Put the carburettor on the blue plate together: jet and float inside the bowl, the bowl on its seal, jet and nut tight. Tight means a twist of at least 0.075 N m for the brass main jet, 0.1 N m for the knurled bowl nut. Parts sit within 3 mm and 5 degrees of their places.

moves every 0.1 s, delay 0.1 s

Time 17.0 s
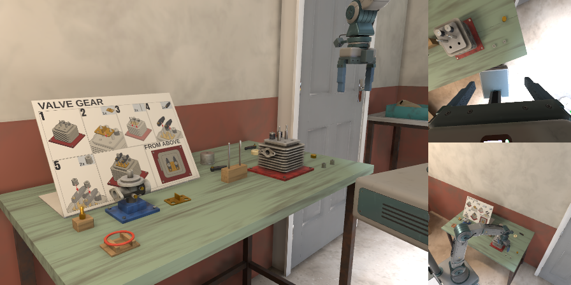C512 R611517513500600501589500546110e627422434

hold
B502500504
B509500515
B518500531
R498501501 B526501547
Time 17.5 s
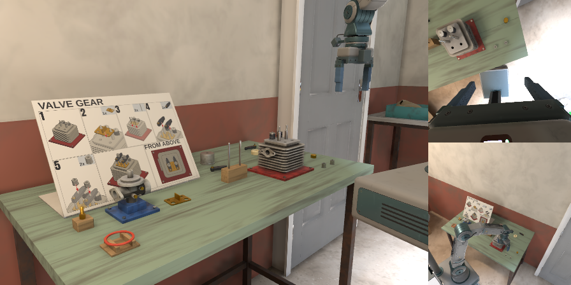C512 R605517515500600501587500549110e624422437

B533502559
B539502568
R499500500 B543503573
B544503576
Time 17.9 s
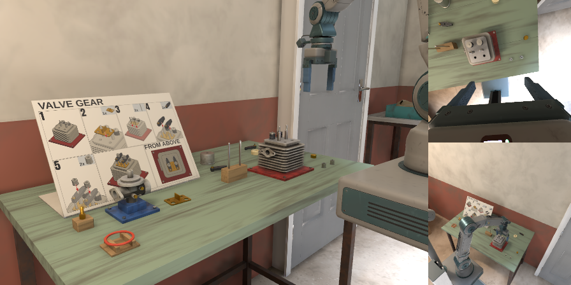C512 R580517519500600501579500562110e613422444

B543503576
B541503570
R500500500 B537503563
B531502552
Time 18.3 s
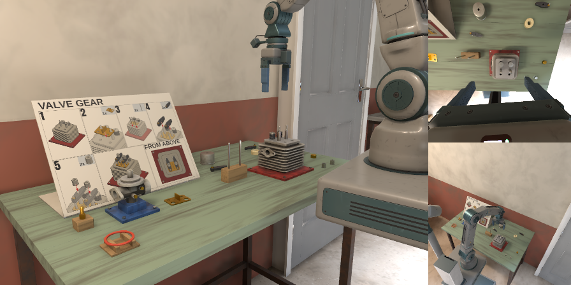C512 R545517519500600501563500577110e594422452

B523501538
R502499500 B514501523
hold
R502499501
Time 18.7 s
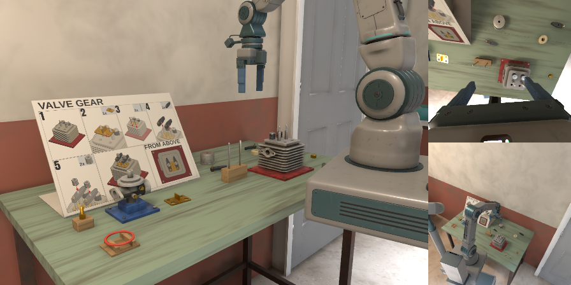C512 R528517516500600501555500583110e582422456

hold
hold
hold
hold
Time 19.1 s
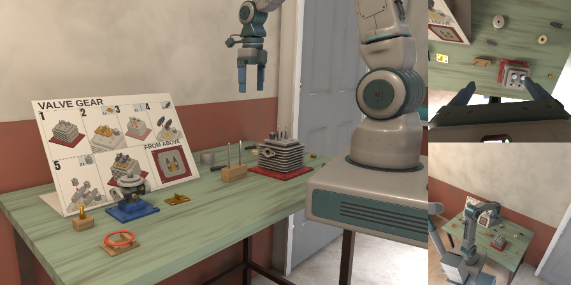C512 R529517516500600501555500583110e582422456

R499500499500500500460
R492503492500500500460
R483507483499500499460
R471512471499499499476
R461515462500498500500
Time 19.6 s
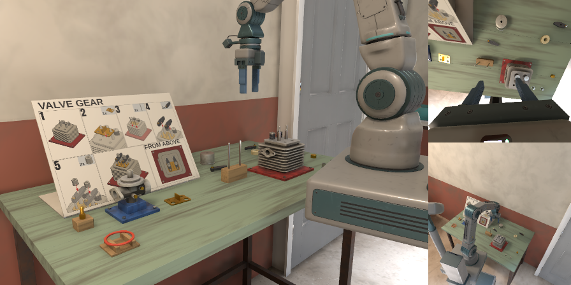C512 R525519512500600500556500583053e579422456

R455517456500496500500
R453518453500495500500
R452519453500495500500
R453519453500495501500
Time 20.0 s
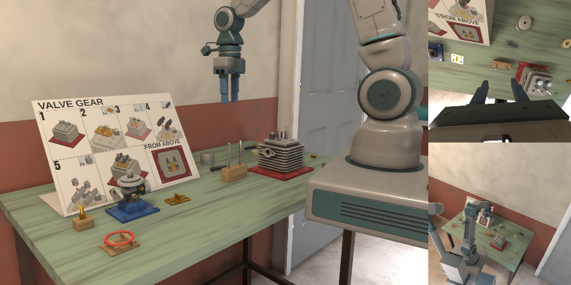C512 R506526493501600500551500586050e570425455

R453518453500495501500
R453518454500495500500
R452519453500495500500
R452519453500495501500
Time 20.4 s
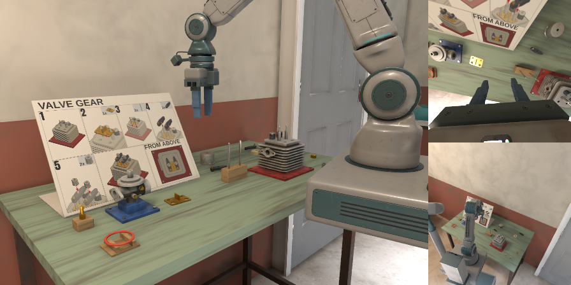C512 R489533476501600500545499589050e560429455

R452518453500495501500
R452518453500495501500
R452519453499495500500
R452519454500495500500
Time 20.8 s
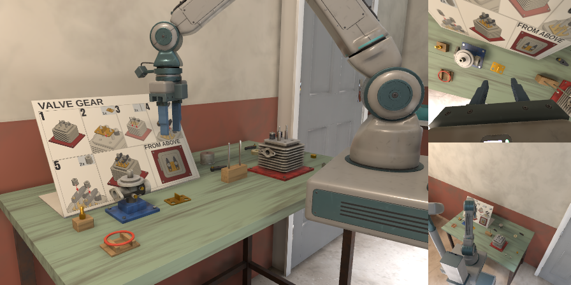C512 R466541453500600500538500593050e539440450

R452519454500495501500
R452519453500495501500
R453521454500495501500
R454523455500496501500
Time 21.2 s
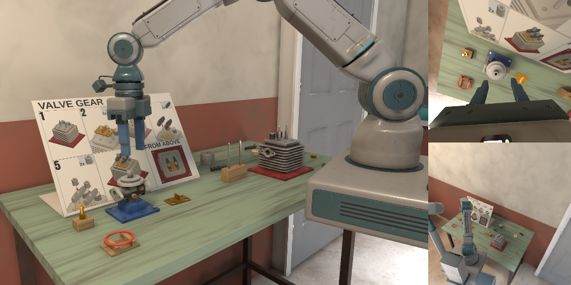C512 R449548436501600500532500595050e527451444

R457527459
R463530465
R475528477
R487523489
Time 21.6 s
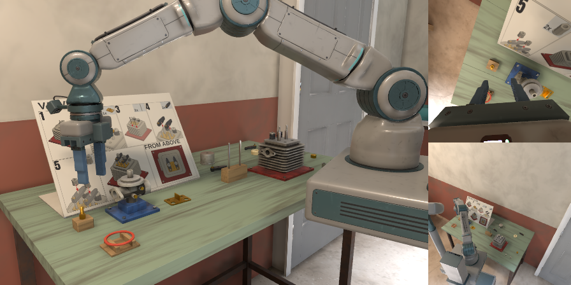C512 R430561417500600500529500596050e511476432

R495512498
R499504500
hold
hold
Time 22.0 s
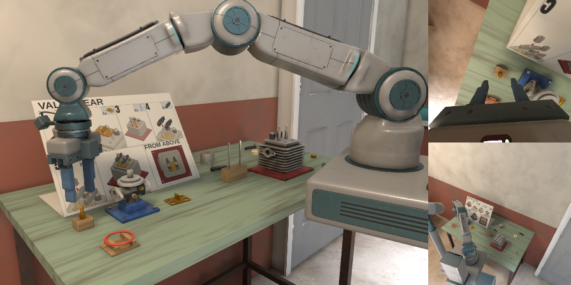C512 R428565415500600500529500596050e510479432

hold
hold
hold
R498508502500500499478
R497517503
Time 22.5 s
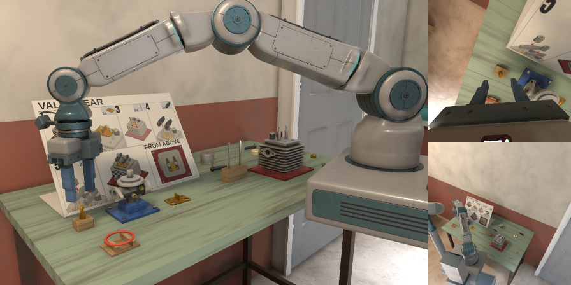C512 R428565416500600500529500596050e510479432

R497526503
R499526501
R501522500
R501514500
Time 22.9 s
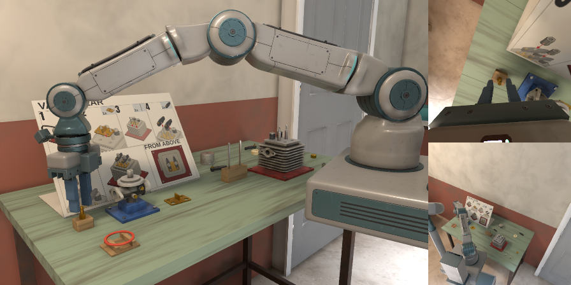C512 R427575416501600500529500596028e507487431

R500507500
hold
R500500500
hold
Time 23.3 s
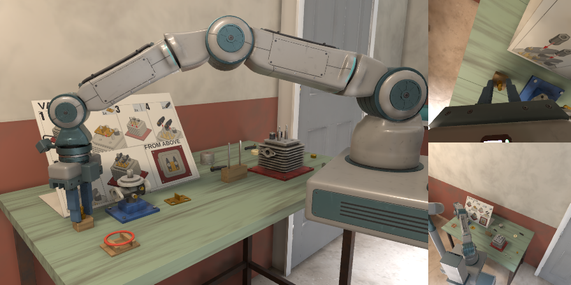C512 R427578416501600500529500596028e507488431

R500500500499500500472
hold
R500500500500500500500
hold
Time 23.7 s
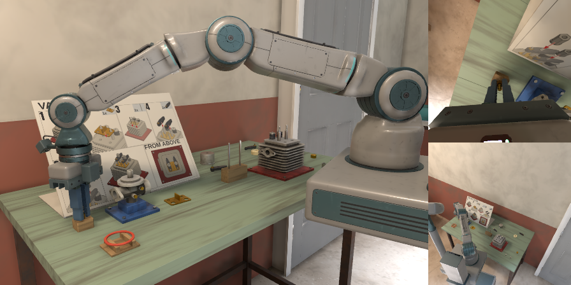C512 R427578416501600499529500596011e507488432

R501498500
R500491501
R500482501500499501500
R502473502500495501500
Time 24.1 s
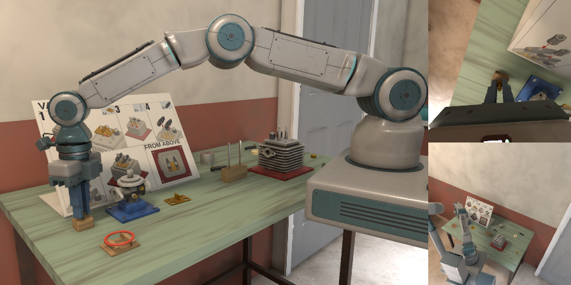C512 R427575417500600500528500596011e507485432

R506467505500490500500
R515461514500485499500
R523457523499482500500
R531456529499480500500
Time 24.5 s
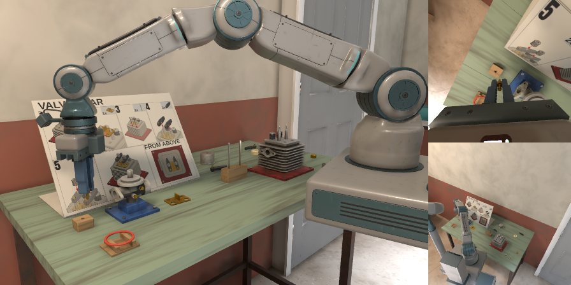C512 R432560422500600500509500600011e513470437

R535460532500480500500
R536471531500483499500e530461527
R533483529500487499500
R522499520500493499500
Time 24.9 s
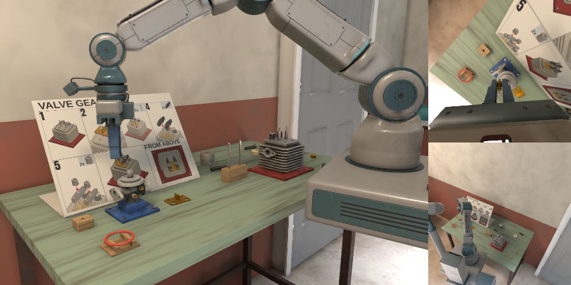C512 R445548433500600500487500599011e523456445

R510511509
R503512501500499499500
hold
hold
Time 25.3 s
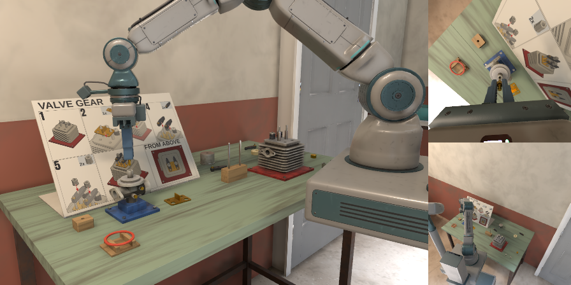C512 R449550437501600500482500598011e526453449

hold
R499500501
hold
hold
hold
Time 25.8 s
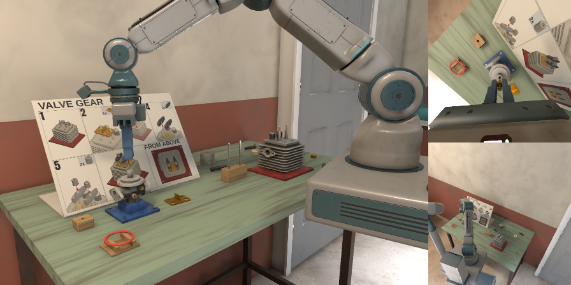C512 R449550437501600500482500598011e526453449

hold
R500502501
R500504501
R500506501
R500505501
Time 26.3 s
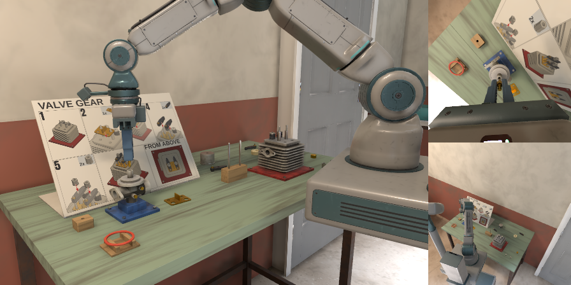C512 R449552437500600500482500598011e526454449

R501505500
R501506500
R500506500
R500506500
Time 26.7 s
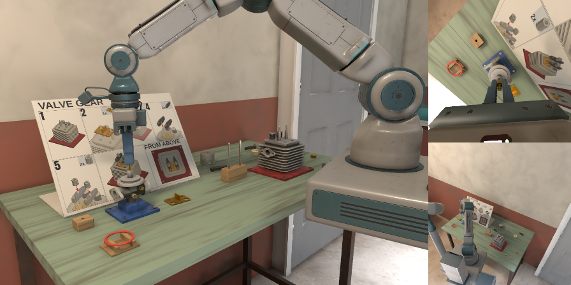C512 R449554437501600500482501598011e525454450

R500506501
R500505501
R500503501
hold
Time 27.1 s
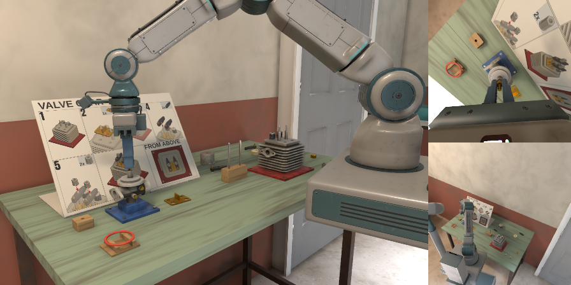C512 R449556437501600499482501598011e524455450

hold
R500500502501525500500
R500501502501550500500
R501501502501562500500
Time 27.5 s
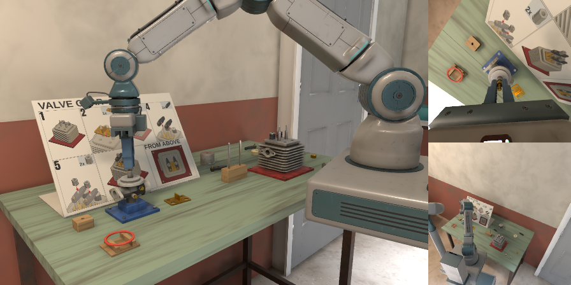C512 R449556437500600499504501600011e524455448

R501501502501563500500
R501501501501564499500
R501501501501564499500
R501501501502563499500
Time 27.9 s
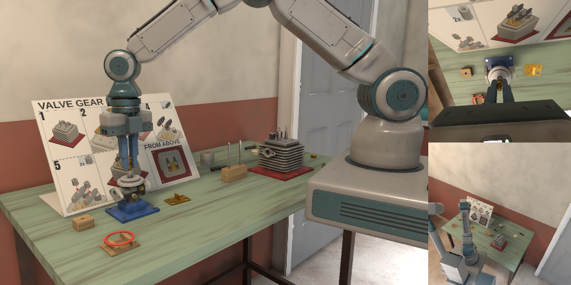C512 R449556437500600499581501559011e525454441

R501501501501563499500
R500501501501563499500
R500501501501563499500
R500501501501563499500
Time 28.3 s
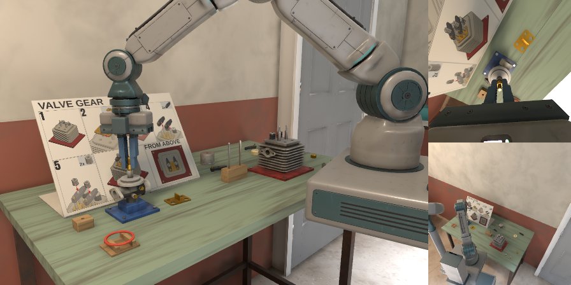C512 R449556437500600499596500474011e525454432

R500501501502563500500
R500501501502563500500
R500501501501559499500
R500501501501538499500
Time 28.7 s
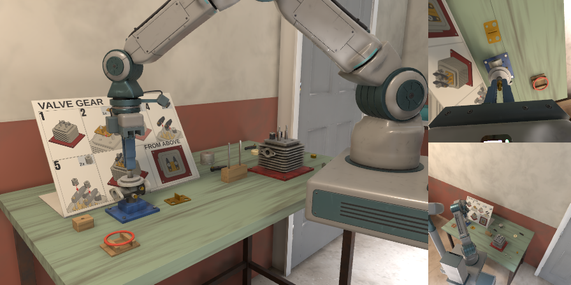C512 R449556437500600499531499405011e524456422

R500501501501515500500
hold
hold
R500501502500500500500
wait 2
R500500501500475500514
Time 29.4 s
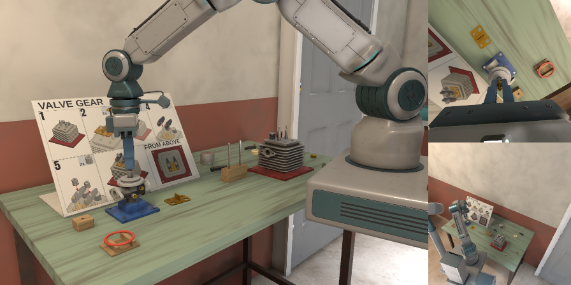C512 R449556437500600500518500402011e524456421

R500499501500450500511
R499499500499438500500e501494523
R500499499499438500500
R500499500499438500500
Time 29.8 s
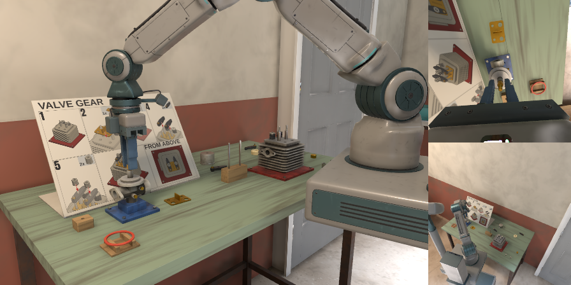C512 R449556437500600500575500434022e524454429

R500500499499438500500
R499500499499437500500
R500500500499437500500
R500499501499438500500
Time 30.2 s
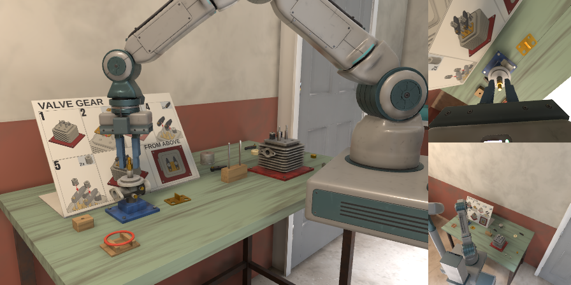C512 R449556437500600500600500507022e524454434

R500499501499438500500
R500500500499438500500
R500500500499438500500
R501500500499438501500
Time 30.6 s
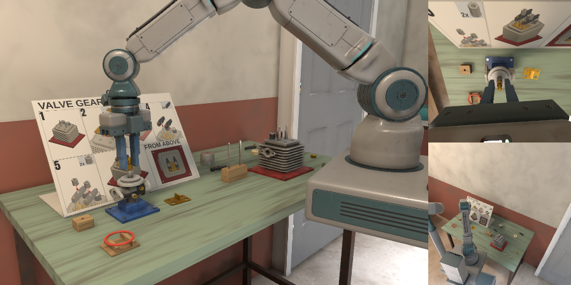C512 R449556437500600500547500588022e524454444

R500500500499438501500
R500500501499438500500
R500500501500438500500
R500500501500437500500
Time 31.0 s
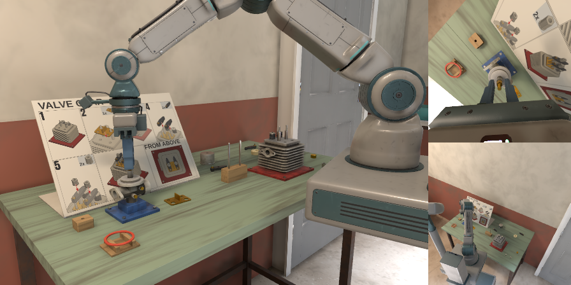C512 R449556437500600500471500596022e524455450

R500500500499437500500
R499500501499438500500
R500500501499438501500
R501499500499438501500
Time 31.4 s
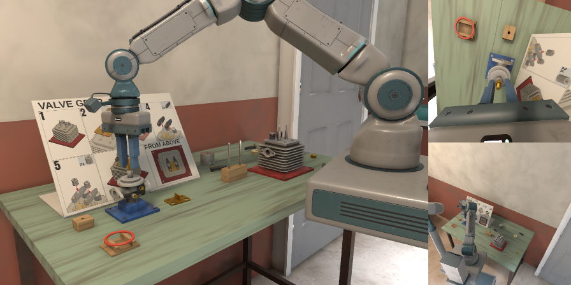C512 R448556438500600500407500537022e524458458

R501500500499438501500
R500500500500438500500e499512520
R500500500500438500500
R499500500499437501500
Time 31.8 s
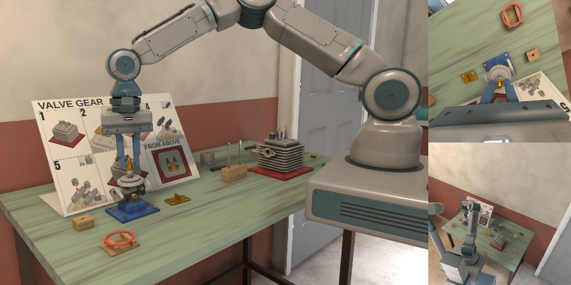C512 R449556438500600500419500441022e524463468

R500500500499437501500
R500500500500438501500
R500499500500442500500
R500500500499463500500
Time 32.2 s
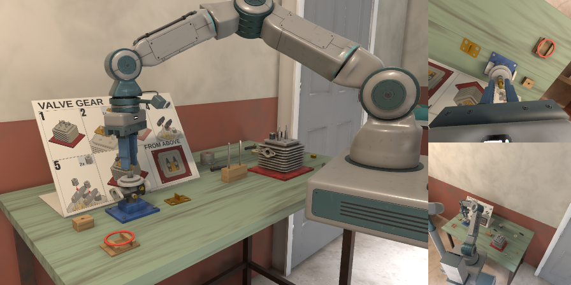C512 R449556438500600500495500400022e523468473

R500500501499485500500
hold
hold
hold
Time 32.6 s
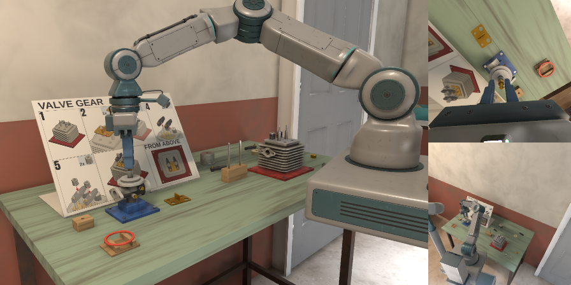C512 R449556438500600500518499402022e523469475

R501500499501524500478
R501500499501548500500
R501499500501559499500
R501499501500560499500e501490488
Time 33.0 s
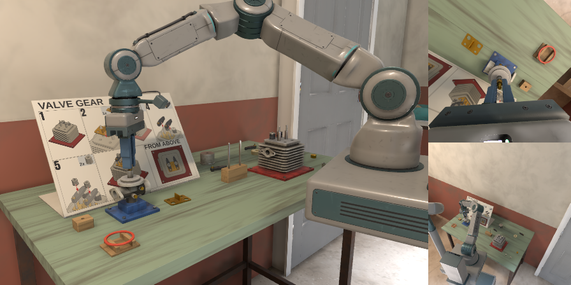C512 R449556437500600500475500403011e524466472

R501500501501560499500
R501500501501560500500
R501500501501560500500
R500500500501559499500
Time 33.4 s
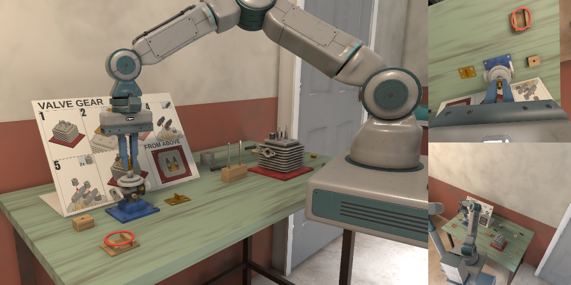C512 R449556437500600499410499456011e524462466

R500500500501559499500
R500500500501559499500
R500500500501560499500
R499500500501560499500
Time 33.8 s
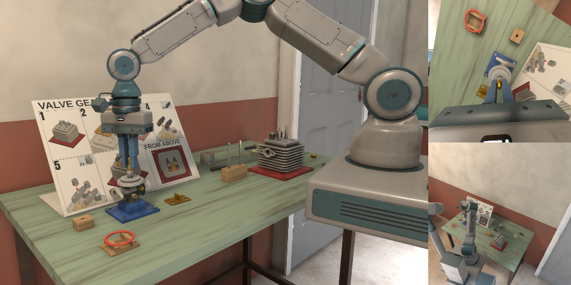C512 R449556437500600500408500538011e524458459

R499500500501559500500
R499500500501559500500
R499500500501559500500
R499500500501559500500
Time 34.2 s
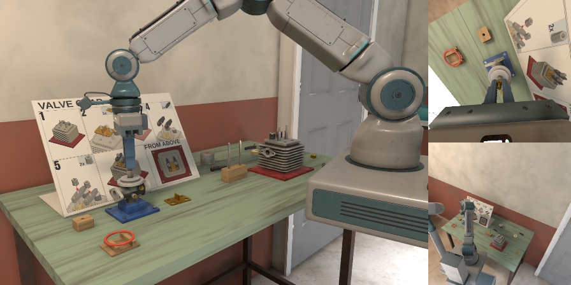C512 R449556437500600500468500595011e525455451

R499500501501560500500e500498485
R499500501501560500500
R499500501501560500500
R499500502501559500500
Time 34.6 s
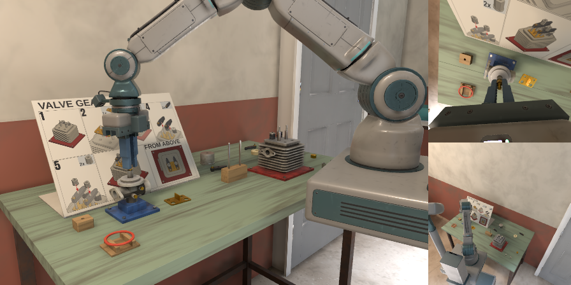C512 R449556437500600499551500586011e525454444

R499500502501559500500
R499500502501559500500
R499500502501560499500
R500500502501560499500
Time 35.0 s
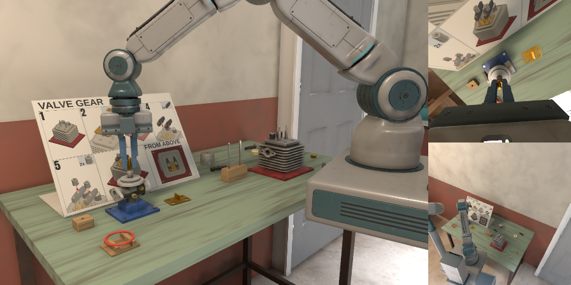C512 R449556437500600499600500507011e525454435

R500500502502560499500
R500500502502559499500
R501500502502559500500
R501500502501559500500
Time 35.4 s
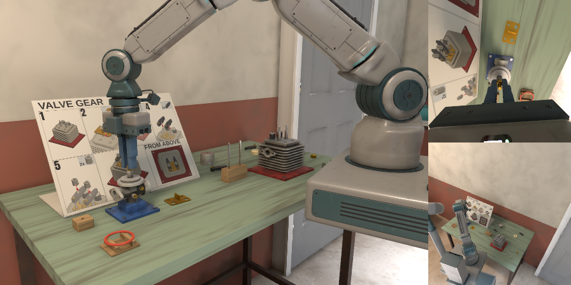C512 R449556437500600499578499438011e524454429

R501500501501560499500
R501500501501556499500
R501500501501536499500
hold
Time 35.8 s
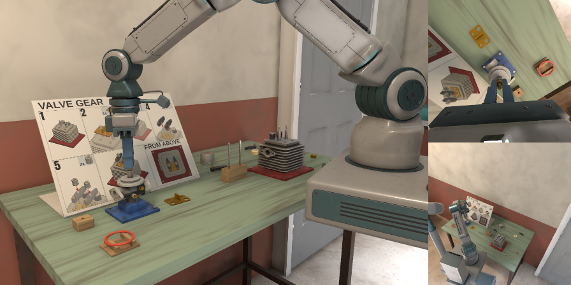C512 R449556437500600499509499400011e524456421

R501500500
hold
R501500500500496500515
R501500500500475500511
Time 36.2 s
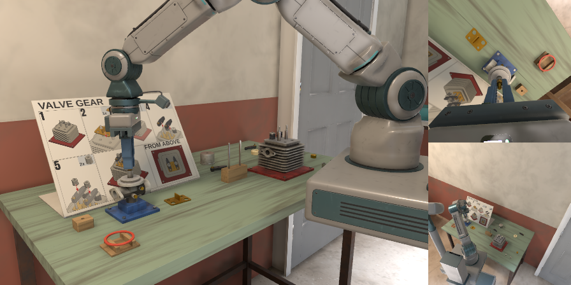C512 R449556437500600499504500400011e524456420

R501500500500452500500
R500500500500440500500
R500500501499438500500
R500500500499437500500
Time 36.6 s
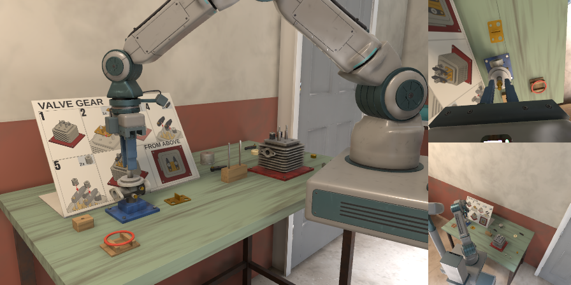C512 R449556437500600500574500432022e524455426

R500500501499437500500
R500500500499438500500
R500499500499438500500
R500499500499438500500
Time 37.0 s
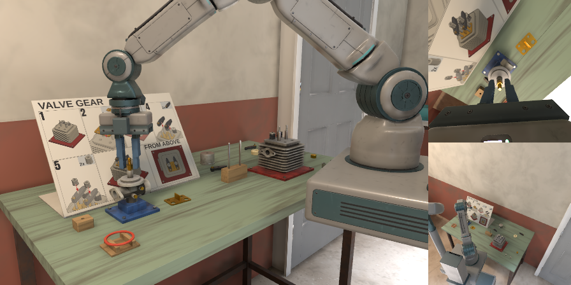C512 R449556437500600500600500504022e524454433

R500500500499438500500e500500523
R500500501499438500500
R500500502499438501500
R500500501499438501500
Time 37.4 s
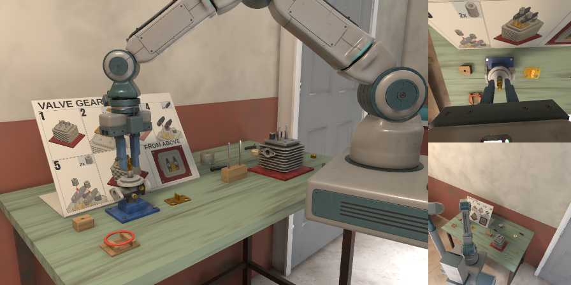C512 R449556437500600500559500581022e524454441

R501500500499438500500
R500500500500438500500
R500500500500437500500
R500500500499437500500
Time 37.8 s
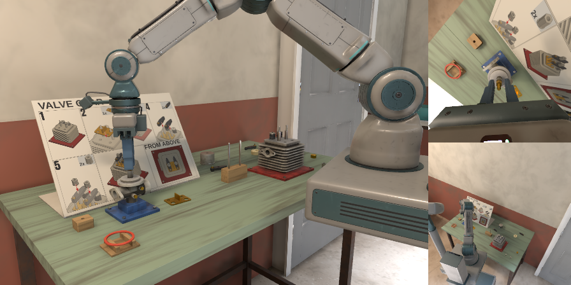C512 R449556437500600500474500597022e524455449

R500500500499438500500
R500500501499438501500
R501500500499438501500
R501500500499438500500
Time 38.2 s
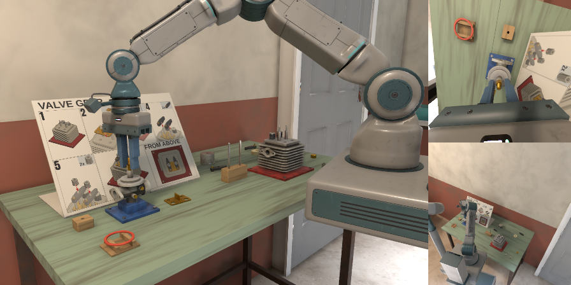C512 R449556437500600500404500529022e524458459

R500500500500438500500
R500500500500438501500
R501499500499437501500
R500500500499437500500
